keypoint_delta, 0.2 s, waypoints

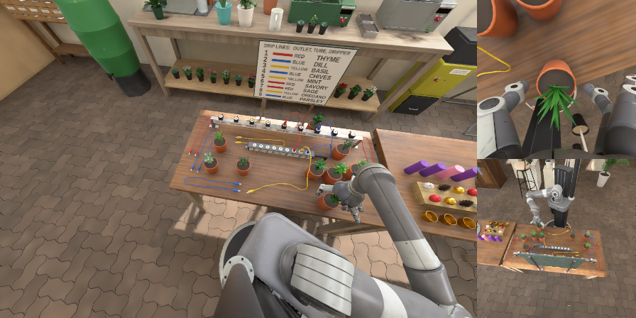R 455 773 202, 0 100 0, 81 0 -58, 104, tips 0 -65 176, 30 122 160, 0 63 178, -30 124 157. Base. Head 35 61. Camera 858, 0 87 49, 100 0 0

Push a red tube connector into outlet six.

R500470500496500503504500497t500500500i500503497m500500500r500500500 B500500500
